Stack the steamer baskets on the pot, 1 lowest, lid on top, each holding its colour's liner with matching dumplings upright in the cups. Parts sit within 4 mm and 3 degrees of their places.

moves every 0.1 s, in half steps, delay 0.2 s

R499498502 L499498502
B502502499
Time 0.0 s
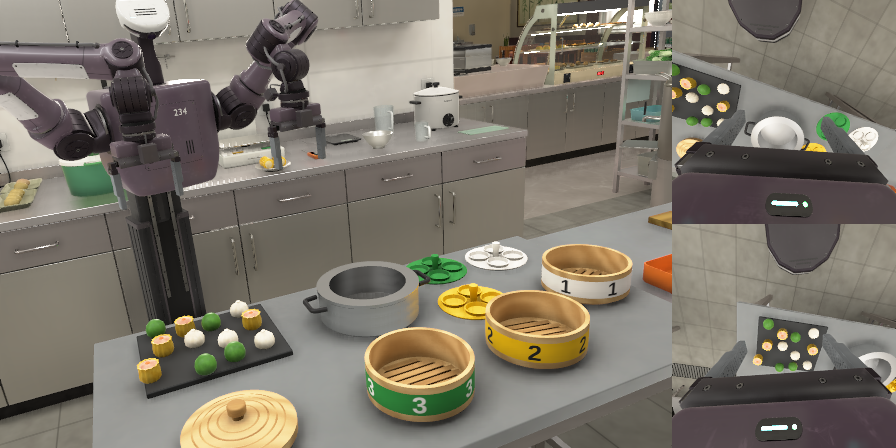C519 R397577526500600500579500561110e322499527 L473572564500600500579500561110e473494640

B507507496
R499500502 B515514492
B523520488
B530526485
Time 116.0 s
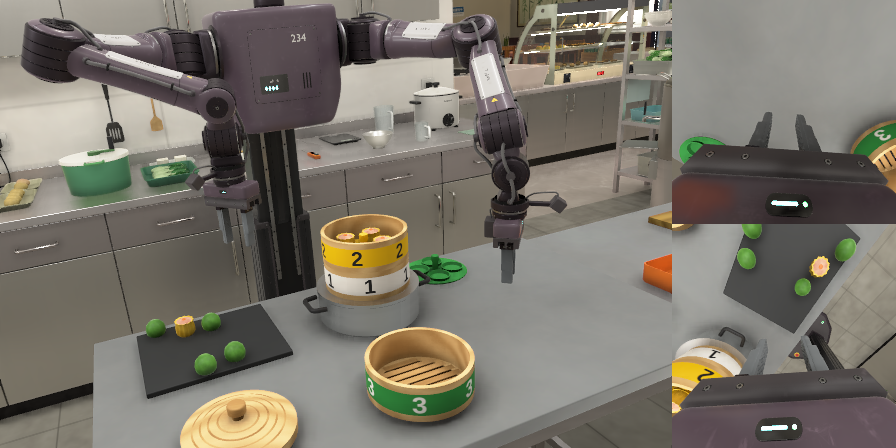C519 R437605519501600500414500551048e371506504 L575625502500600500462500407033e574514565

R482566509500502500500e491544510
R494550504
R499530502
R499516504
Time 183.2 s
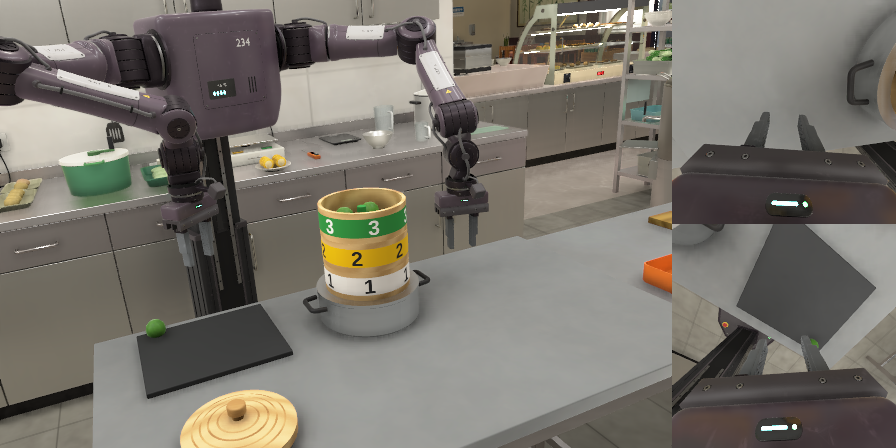C519 R418608511500600501453501412049e359507478 L562625548500600500401500488040e547511607

R425562486
R439562489500498500500
R458554493
R476542497
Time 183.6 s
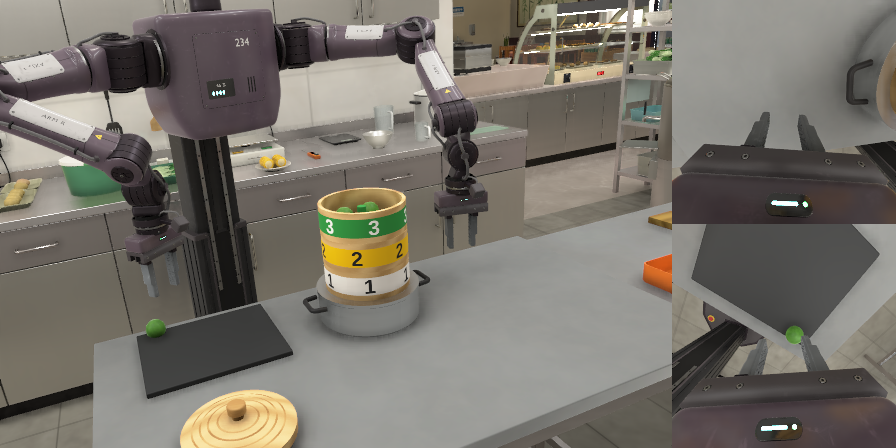C519 R397624507500600500454500411049e335514493 L562625548500600500401500488040e547511606

R489528501
R497516503
R499506502
hold
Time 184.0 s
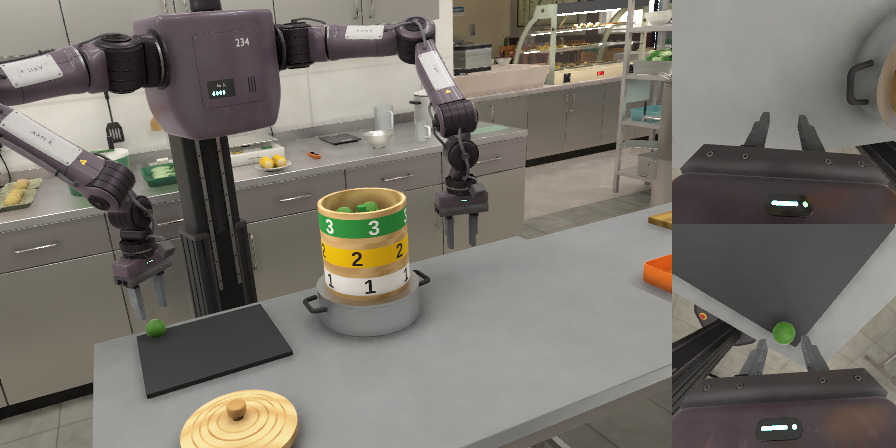C519 R392632506500600500454500411049e334515494 L562625547500600500401500488040e547511606

hold
hold
hold
R501500503
hold
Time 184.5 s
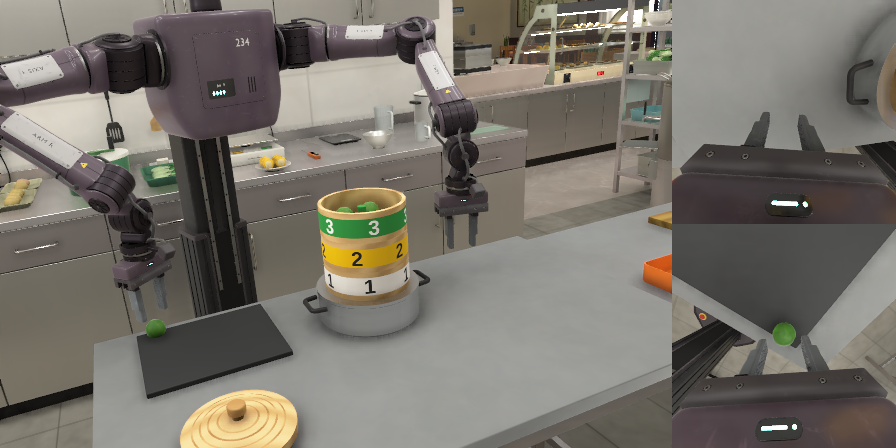C519 R392633506500600500454500411049e335515493 L562625548500600500401500488040e547511606

hold
hold
R499512502
R499526504
R499530504
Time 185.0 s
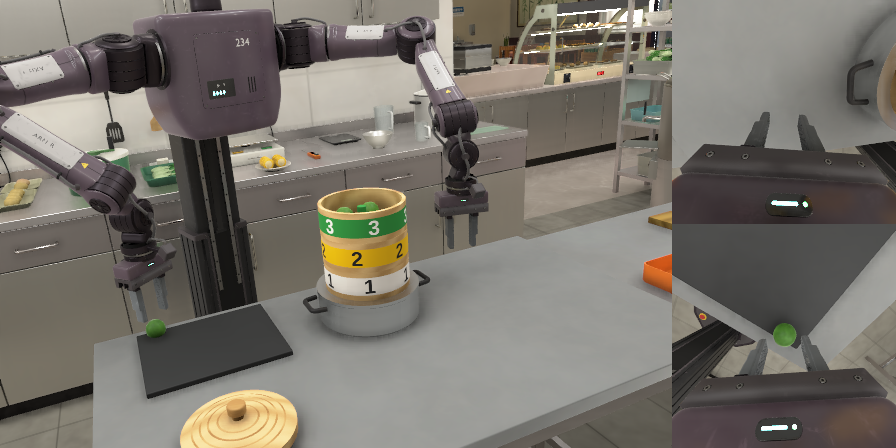C519 R392633506500600500454500411049e335515493 L562625548500600500401500488040e547511606

R500528500
R499526502e511516493
R499520502
R497512501
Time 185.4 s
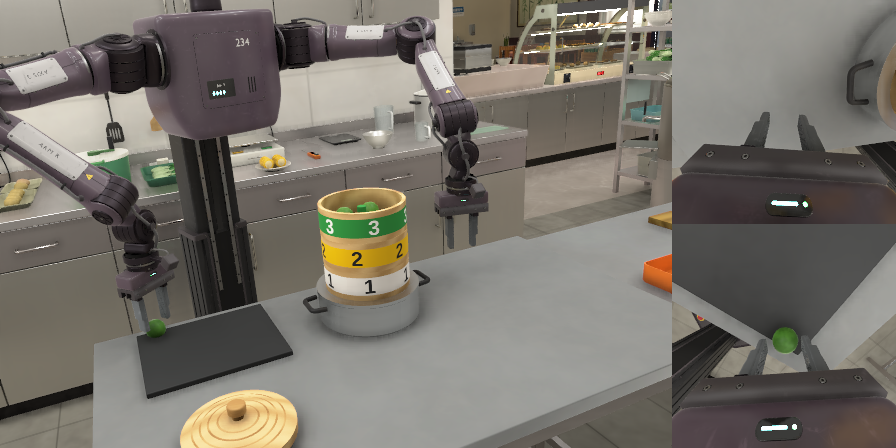C519 R393640506500600500454500411049e339519490 L562625548500600500401500488040e547511606

hold
R499498502
R499498502500500500487
hold
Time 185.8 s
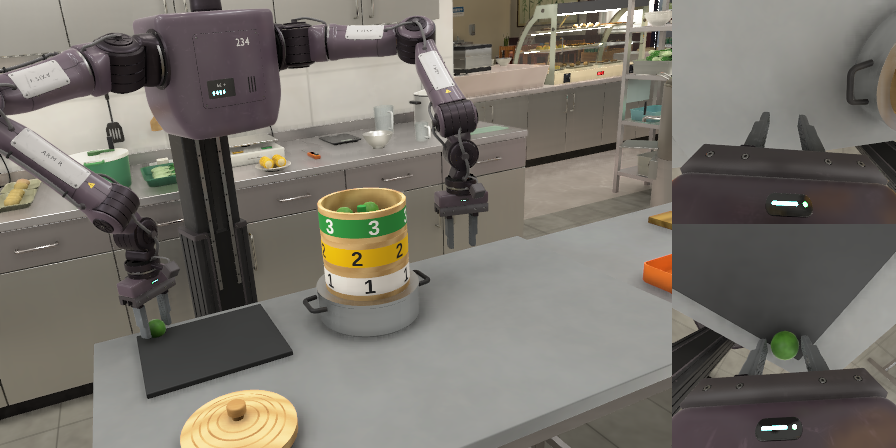C519 R392643507500600500454500411049e340520490 L562625548500600500401500488040e547511606

hold
hold
hold
hold
hold
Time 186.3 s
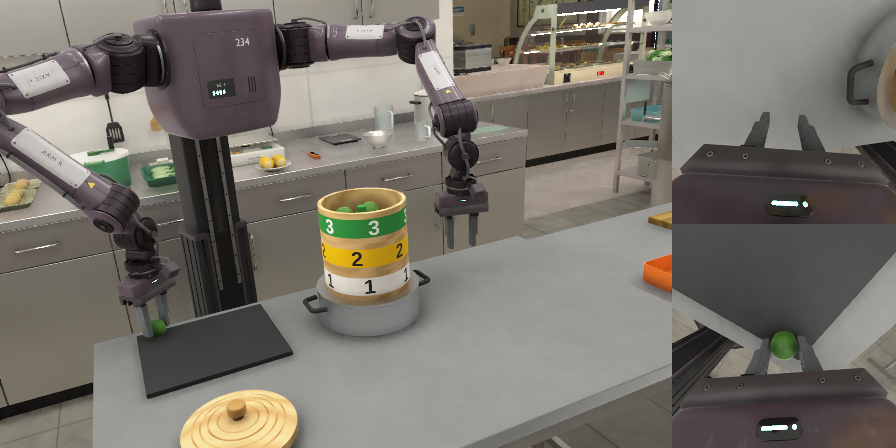C519 R392643507500600500454500411037e340520490 L562625548500600500401500488040e547511606

hold
R499496502
R499486502
R500472500
R504456499
R507446498
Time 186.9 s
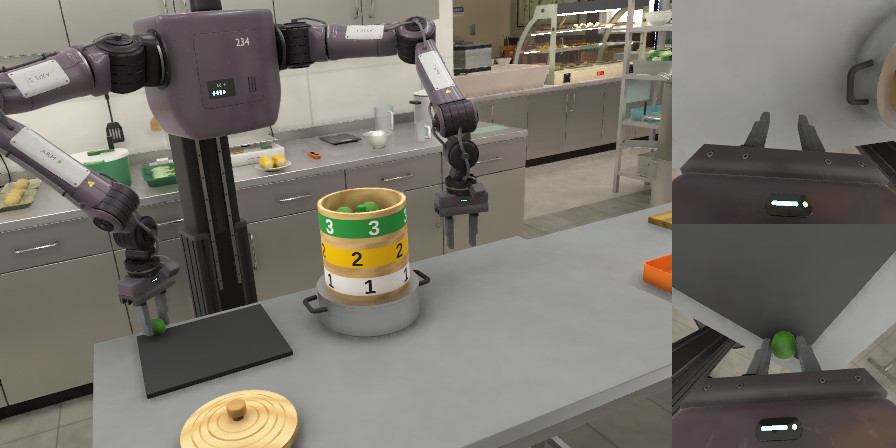C519 R392641507500600500454500411036e339519491 L562625548500600500401500488040e547511606

R509452497
R509466497
R507478498
R504488499
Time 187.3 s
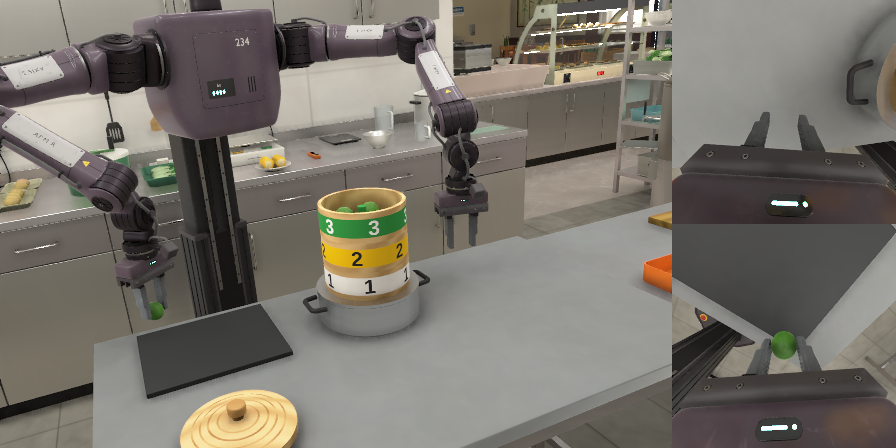C519 R394631506500600500454500411036e335515493 L562625548500600500401500488040e547511606

R500494500
hold
hold
R502482501
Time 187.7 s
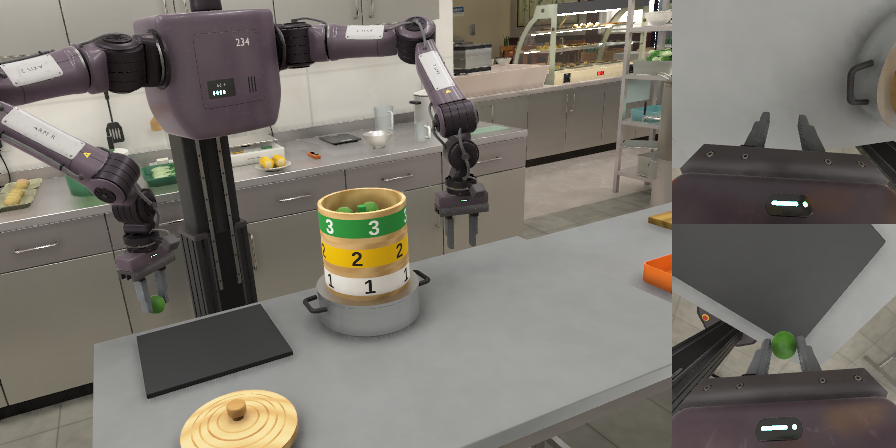C519 R395628505500600500454500411036e334515494 L562625548500600500401500488040e547511606

R506460500
R516440497498498499500
R530428493
R548424488
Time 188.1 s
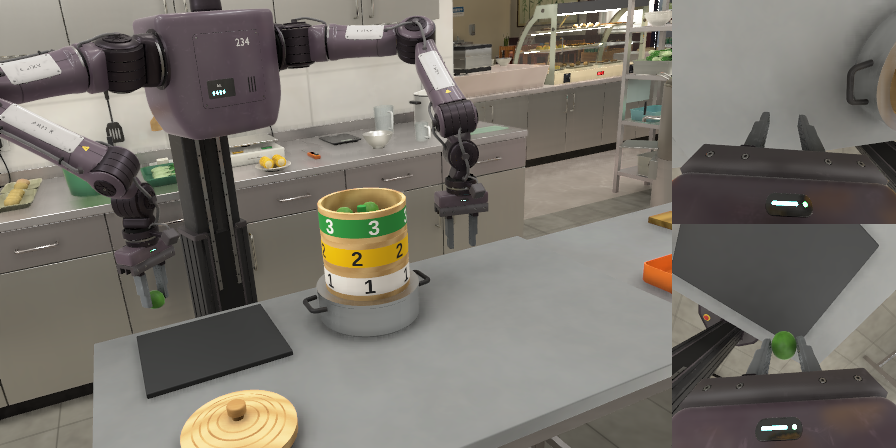C519 R396624505500600500454500411036e333514495 L562625548500600500401500488040e547511606

R566426485
R579434481502498501500
R586442479e588488442
R590448482500498500500e602470444
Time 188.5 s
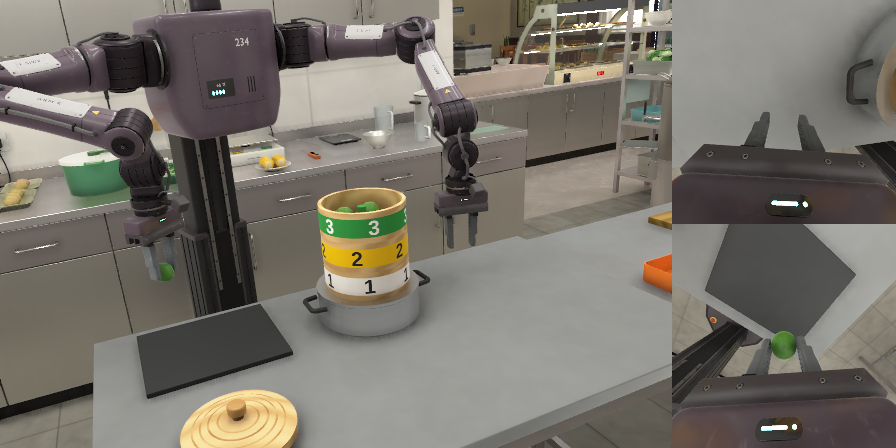C519 R406607502501600500455500411036e338512490 L562625548500600500401500488040e547511606

R593452486e608452452 Le499502497
R594456488500498500500e612438464
R595460491e614432478
R597460493500498500500e610432491
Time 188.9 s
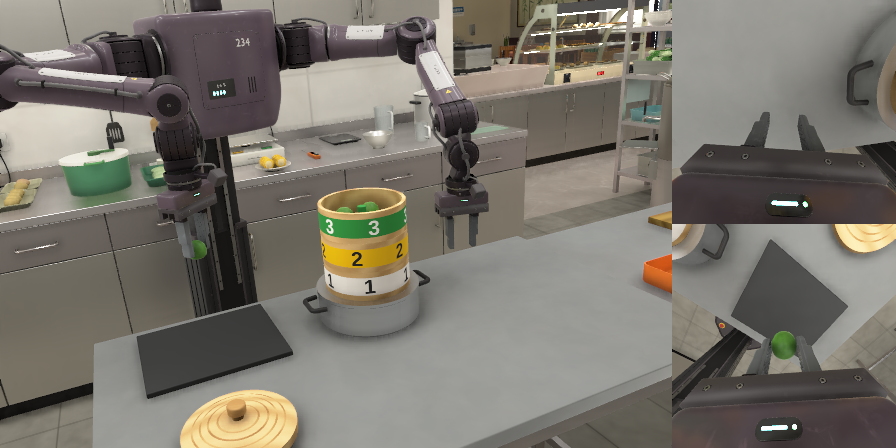C519 R429594497500600500456500410036e365502477 L562625548500600500401500488040e547511607

R597458498e602444501
R597458504498498499500e599446511
R596458510498496499500e598456516
R594458515e591474518
